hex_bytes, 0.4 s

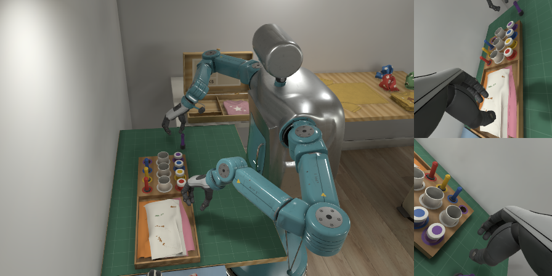R -112 802 1148, -1 100 1, -98 0 -19, 33, tips 16 23 124, 22 71 125, 4 71 125. L -2 769 693, -10 98 -14, 81 0 -59, 30, tips 15 -24 124, 21 -69 125, 4 -69 125. Base. Camera 1696, 2 59 81, 100 -4 0

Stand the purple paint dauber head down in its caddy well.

66465891780F82087BA92800800800800800800800800800800800800800800800B1C800800800800800800800800800800800800
